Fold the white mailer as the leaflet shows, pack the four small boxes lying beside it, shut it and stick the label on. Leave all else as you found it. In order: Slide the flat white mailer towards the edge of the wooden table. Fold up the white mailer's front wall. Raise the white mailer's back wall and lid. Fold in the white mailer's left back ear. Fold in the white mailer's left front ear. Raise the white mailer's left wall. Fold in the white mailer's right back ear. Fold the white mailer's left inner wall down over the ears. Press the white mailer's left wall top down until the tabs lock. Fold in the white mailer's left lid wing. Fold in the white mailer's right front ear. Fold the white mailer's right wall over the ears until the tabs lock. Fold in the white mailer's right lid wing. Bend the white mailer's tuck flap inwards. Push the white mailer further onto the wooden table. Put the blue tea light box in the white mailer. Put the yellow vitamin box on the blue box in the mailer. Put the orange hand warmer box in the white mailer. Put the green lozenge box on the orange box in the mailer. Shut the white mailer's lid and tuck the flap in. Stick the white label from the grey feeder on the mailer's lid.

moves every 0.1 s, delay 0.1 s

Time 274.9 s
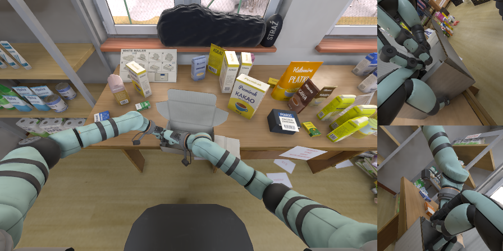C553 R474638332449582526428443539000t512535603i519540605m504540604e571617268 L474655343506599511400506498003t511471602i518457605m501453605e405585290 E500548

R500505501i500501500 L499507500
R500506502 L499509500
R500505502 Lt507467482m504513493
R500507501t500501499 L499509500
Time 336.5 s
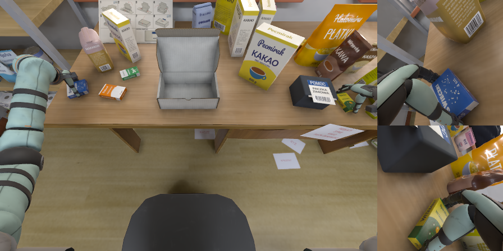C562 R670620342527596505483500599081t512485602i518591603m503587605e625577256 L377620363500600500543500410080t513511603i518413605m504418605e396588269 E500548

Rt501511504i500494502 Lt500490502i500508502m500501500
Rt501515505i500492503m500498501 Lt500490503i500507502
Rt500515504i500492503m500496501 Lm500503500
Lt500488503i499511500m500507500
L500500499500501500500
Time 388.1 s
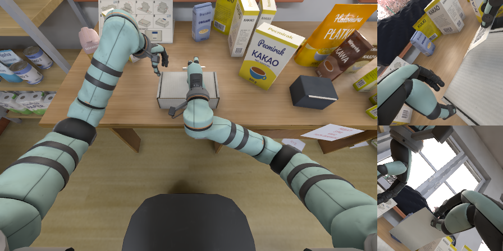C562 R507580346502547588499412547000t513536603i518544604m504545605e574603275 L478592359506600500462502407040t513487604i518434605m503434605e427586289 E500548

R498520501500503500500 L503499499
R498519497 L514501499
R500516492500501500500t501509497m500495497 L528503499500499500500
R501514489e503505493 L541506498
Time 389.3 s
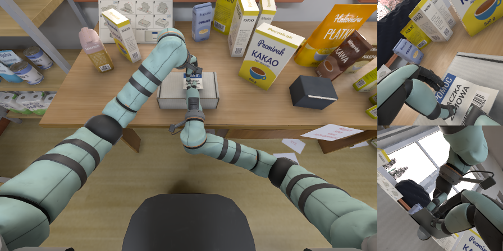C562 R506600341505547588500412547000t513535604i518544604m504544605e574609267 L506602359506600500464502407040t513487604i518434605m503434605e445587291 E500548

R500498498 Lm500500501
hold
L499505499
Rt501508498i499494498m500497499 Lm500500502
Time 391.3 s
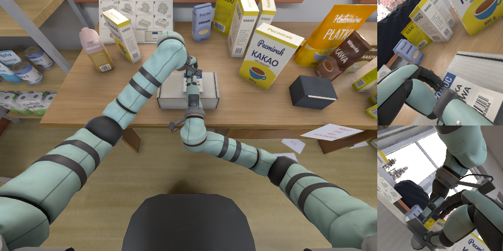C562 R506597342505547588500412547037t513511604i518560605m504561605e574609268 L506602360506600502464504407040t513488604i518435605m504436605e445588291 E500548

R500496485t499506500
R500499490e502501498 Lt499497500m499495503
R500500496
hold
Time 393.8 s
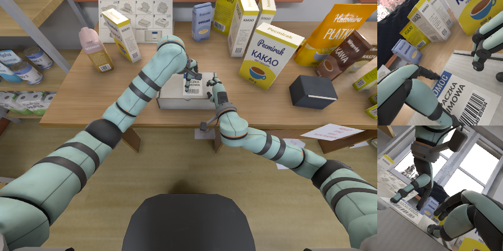C562 R522601342477562575501423564019t513524604i518555605m504556605e600601263 L506603357506600502464504407080t512513602i517411604m503402603e444590290 E500548

L500503495m500506502
L499503495i502496499
L499503494t502502500m500506502
Rt498497500 L500503494501501499500m501507501
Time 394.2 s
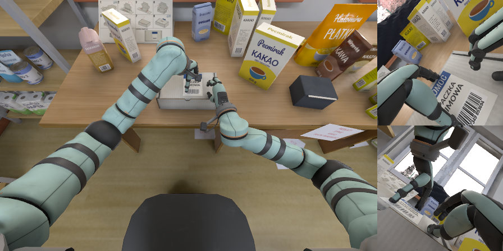C562 R522601342477562575501423564019t513524605i518555605m504556605e600601263 L506603356506600502463504407080t511512603i518408603m503405604e443590289 E500548

L500503494t503503499i500501500m501509501
L499503494t504503499i499502501m502510502
L499504494501500500500t505504499i499502501m501509502
Rt498496500 L500504495t504502500m501504501
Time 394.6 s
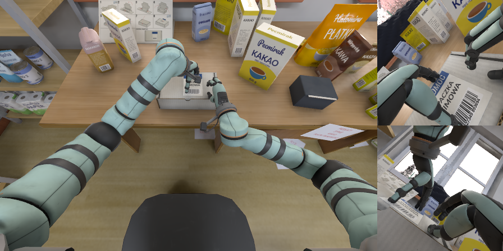C562 R522601342477562575501423564019t513524604i518555605m504556605e600601263 L506603354507600503462506408080t511511603i518408603m503408604e442591288 E500548

L500504495500501499500t502494502i500505502
L500504494500501499500t502493502m500503500
Lt502493502i500505502m500503501
Rt499496501 Lt503502499i500498499m500500501
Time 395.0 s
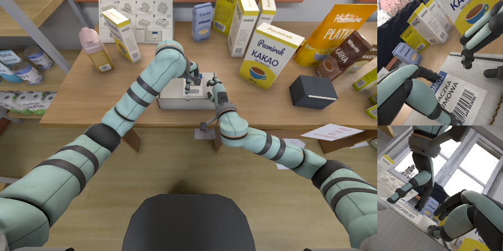C562 R522601342477562575501423564020t512523604i518555605m504556605e600601263 L506603353507600503461506408080t510508604i518413605m504410604e442592288 E500548

hold
hold
R500487500t500496501 L499492499
R502474499t500492501i500504501m500503500e504491509 L497479498t503498501i500502501m500501500
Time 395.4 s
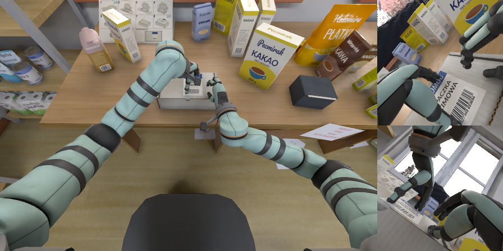C562 R523600342477562575501423564021t512522604i518555605m504556605e600601264 L506603353507600504461506408080t511509603i518410604m504409605e442592288 E500548

R512470497t501491500i500509501m500509500e513485506 L484473495t501493502i500506502m500504500
R524471496t501488500i500514501m500514500e523481498 L469476490t500502500i500499500m500500499
R534473495t501486500i500517500m500517500e531477491 L459479488i500498499m500498500
R539476495500500500500e535473487 L454481487
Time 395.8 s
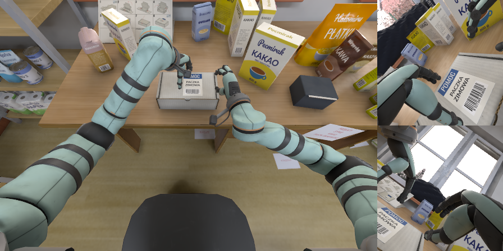C562 R530588341476562575501423564042t512512605i518565606m504566606e606595264 L497593350508600504461507408080t513508604i518412605m504411605e438591288 E500548

R535480496t500493499e531474487 L452484487m500499500
R527484496e524477488 L451484488
R514490497 L451483487
R504496499 L451483487
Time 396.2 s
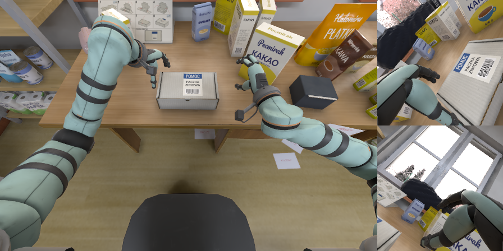C562 R544580339476562575501423564060t513503604i518575606m504575605e620584258 L476586345508600504462507408080t512511603i518410604m504409605e423591285 E500548

L457486489e472496490
L467489491
L482493494
hold
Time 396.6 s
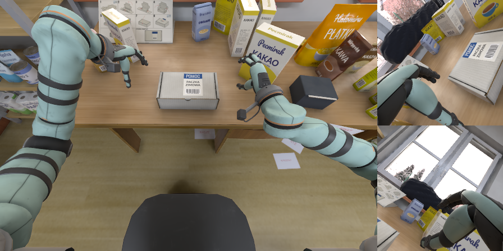C562 R545580339476562575501423564060t513503604i518575606m504576605e621582258 L460580341508600504462507408080t512511603i518410604m504409605e410589280 E500548

hold
hold
L499499499
hold
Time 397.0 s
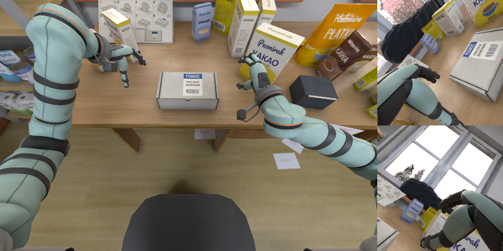C562 R545580339476562575501423564060t513503604i518575606m504576605e621583258 L460580341508600504461507408080t512511603i518410604m504409605e409588280 E500548

hold
hold
R500500499
hold
hold
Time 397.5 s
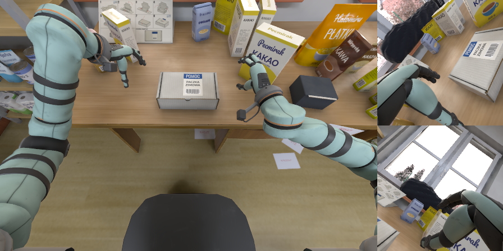C562 R545580339476562575501423564060t513503604i518575606m504576605e621583258 L460580341508600504461507408080t512511603i518410604m504409605e409588280 E500548

R499498499
hold
hold
hold
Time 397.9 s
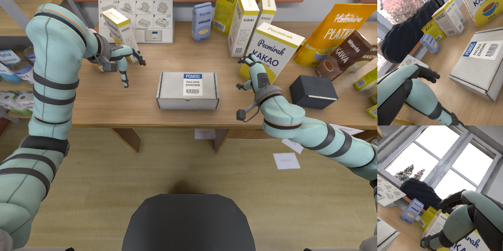C562 R545580339476562575501423564060t513503604i518575606m504576605e621583258 L460580341508600504461507408080t512511603i518410604m504409605e409588280 E500548

hold
hold
hold
hold
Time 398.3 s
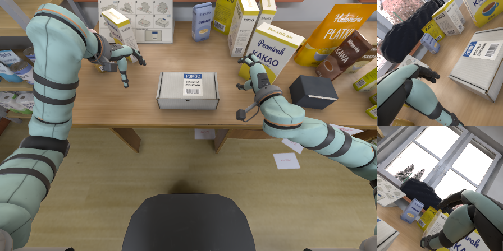C562 R545580339476562575501423564060t513503604i518575606m504576605e621583258 L460580341508600504461507408080t512511603i518410604m504409605e409588280 E500548

done
